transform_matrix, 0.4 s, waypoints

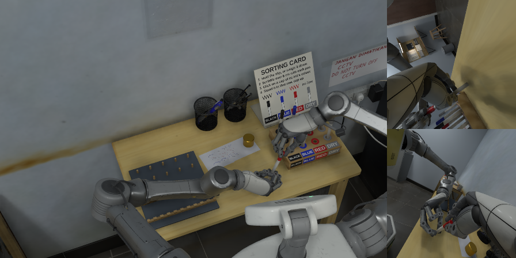R 485 -216 139, -6 35 -93, 18 92 34, 2, tips 17 40 134, 26 59 135, 7 57 134, -11 47 60. L 478 -178 51, 56 -76 -34, 83 53 19, 4, tips 17 -42 133, 25 -63 135, 7 -62 135, -11 -40 65. Base. Camera -451 394 1602, 60 -20 -77, -35 -94 -3
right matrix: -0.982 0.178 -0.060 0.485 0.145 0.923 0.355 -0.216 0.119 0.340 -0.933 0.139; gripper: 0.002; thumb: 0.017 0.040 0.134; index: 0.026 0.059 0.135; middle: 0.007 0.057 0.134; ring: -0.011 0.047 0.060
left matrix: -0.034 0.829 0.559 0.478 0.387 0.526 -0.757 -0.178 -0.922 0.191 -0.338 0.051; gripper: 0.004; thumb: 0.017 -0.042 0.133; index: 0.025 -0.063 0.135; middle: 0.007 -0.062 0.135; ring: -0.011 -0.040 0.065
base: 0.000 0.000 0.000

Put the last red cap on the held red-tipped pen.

right matrix: -0.982 0.178 -0.060 0.486 0.146 0.923 0.355 -0.216 0.118 0.340 -0.933 0.139; thumb: 0.017 0.039 0.134; ring: -0.011 0.046 0.060
left matrix: -0.034 0.829 0.559 0.478 0.386 0.526 -0.757 -0.178 -0.922 0.190 -0.338 0.051; gripper: 0.000; thumb: 0.022 -0.067 0.122; index: 0.023 -0.049 0.130; middle: 0.006 -0.048 0.128
